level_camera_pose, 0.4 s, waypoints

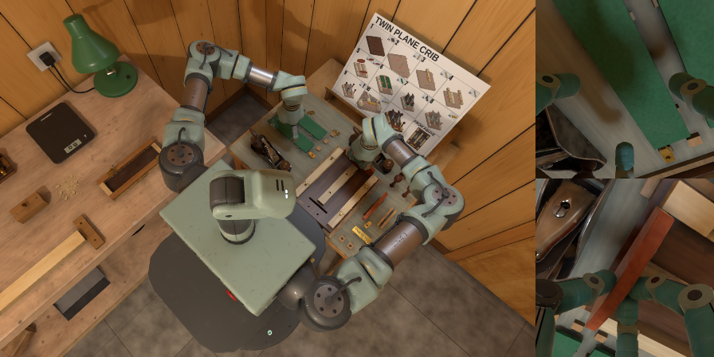R 321 1074 524, 5 99 9, -70 10 -71, 8, tips 0 -16 146, 7 7 143, -7 7 142. L 78 1094 660, 0 100 -1, 69 0 72, 80, tips 0 48 147, 42 -24 147, -41 -24 147. Base. Camera 1153, 0 92 39, 100 0 0
R580769381505599509430510429008t500500500i500500500m500500500 L519773415500600499569500572080t500500500i500500500m500500500 B500500500

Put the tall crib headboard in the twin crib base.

R580767381505599509430510429000t500507497i497495498m502496498 L520773415500600500569500572080i501500499m499499499
